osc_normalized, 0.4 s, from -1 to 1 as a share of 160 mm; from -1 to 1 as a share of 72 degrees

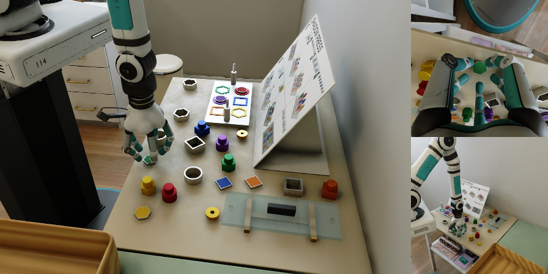R 357 44 817, 0 0 -100, 33 94 0, 47, tips 0 -32 147, 30 -10 147, 19 26 147, -19 26 147, -30 -10 147. Base. Camera 834 -488 1418, -39 68 -62, 87 49 -1

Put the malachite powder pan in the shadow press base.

[0.001, -0.001, -0.117, 0.000, 0.000, 0.000, 0.40, 0.000, 0.000, 0.000, 0.000, 0.000, 0.000, 0.000, 0.000, 0.000, 0.000, 0.000, 0.000, 0.000, 0.000, 0.000, 0.000, 0.000, 0.000]
